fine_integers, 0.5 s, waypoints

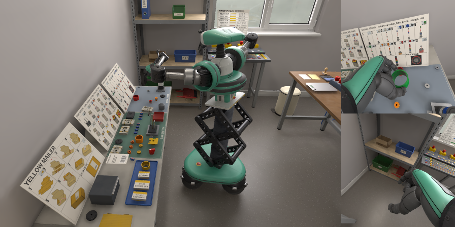R 480 -401 321, 30 24 -92, 62 -78 0, 43, tips 15 7 124, 15 86 125, 6 44 74, -10 40 66, -21 39 60. L 620 140 215, 33 -21 -92, -54 -84 0, 28, tips 15 -17 124, 15 -76 125, 6 -44 66, -10 -41 59, -21 -40 54. Base. Camera -600 1348 942, 53 -65 -55, -78 -63 -1
48022,-40058,32106,-27918,-9764,-5625,4251,1536,731,12438,1489,8589,12550,641,4375,7394,-1010,4000,6617,-2114,3887,5968,61997,14039,21533,28547,-8354,5781,2820,1469,-1673,12419,1522,-7598,12535,628,-4388,6633,-953,-4143,5940,-2118,-4013,5373,0,0,0

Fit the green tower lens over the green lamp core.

48022,-40070,32135,-27918,-9741,-5642,4224,1536,721,12439,1493,8554,12548,643,4383,7349,-1016,3994,6612,-2154,3879,5968,64115,-652,29196,28538,-8360,5795,1325,1553,-2263,12340,1540,-7014,12450,626,-4389,6623,-973,-4099,5985,-2058,-3959,5440,-3,-9,-5
